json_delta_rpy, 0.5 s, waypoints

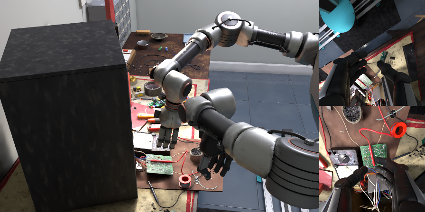R 628 11 125, 19 5 -98, -17 99 2, 17, tips 0 -18 145, 23 16 147, 0 17 147, -23 16 147. L 457 218 197, 0 0 -100, 60 80 0, 23, tips 0 21 145, 23 -19 146, 0 -19 147, -23 -19 146. Camera 475 996 934, 14 -82 -55, -99 -15 -2

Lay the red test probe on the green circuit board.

{"right": {"position": {"x": -70.3, "y": -82.9, "z": 95.1}, "rotation": {"roll": -0.1, "pitch": 0.4, "yaw": -0.1}, "thumb": {"thumb_x": 0.0, "thumb_y": 0.1, "thumb_z": 0.1}, "index": {"index_x": 0.0, "index_y": 0.3, "index_z": 0.0}, "middle": {"middle_x": 0.0, "middle_y": -0.1, "middle_z": 0.0}, "ring": {"ring_x": 0.0, "ring_y": 0.2, "ring_z": 0.0}}, "left": {"position": {"x": 0.2, "y": -0.3, "z": 0.0}, "rotation": {"roll": 0.1, "pitch": 0.0, "yaw": 0.0}, "thumb": {"thumb_x": 0.0, "thumb_y": -0.1, "thumb_z": 0.1}, "index": {"index_x": 0.0, "index_y": 0.4, "index_z": 0.3}, "middle": {"middle_x": 0.0, "middle_y": -0.1, "middle_z": -0.2}, "ring": {"ring_x": 0.0, "ring_y": 0.2, "ring_z": 0.4}}}
